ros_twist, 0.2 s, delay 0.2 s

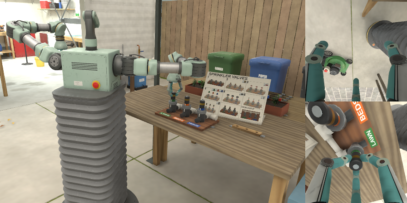R 344 -419 142, 0 0 -100, 0 100 0, 25, tips 0 -20 145, 17 9 146, -19 11 146. L 333 385 313, 0 0 -100, 0 -100 0, 142, tips 0 82 147, 71 -41 147, -71 -41 147. Base. Camera -1280 -651 644, 92 21 -32, 23 -97 2

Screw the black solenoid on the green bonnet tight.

right_twist: {linear: {x: 0.002, y: -0.004, z: 0.002}, angular: {x: 0.02, y: -0.01, z: 1.59}}
right_gripper: {position: 0.030}
right_thumb: {thumb_x: 0.000, thumb_y: -0.029, thumb_z: 0.007}
right_index: {index_x: 0.031, index_y: 0.016, index_z: 0.009}
right_middle: {middle_x: -0.035, middle_y: 0.018, middle_z: 0.009}
left_twist: {linear: {x: 0.000, y: 0.002, z: -0.001}, angular: {x: 0.00, y: 0.00, z: 0.00}}
left_gripper: {position: 0.142}
left_thumb: {thumb_x: 0.000, thumb_y: 0.000, thumb_z: 0.000}
left_index: {index_x: 0.000, index_y: 0.000, index_z: 0.000}
left_middle: {middle_x: 0.000, middle_y: 0.000, middle_z: 0.000}
cmd_vel: {linear: {x: 0.000, y: 0.000}, angular: {z: 0.00}}
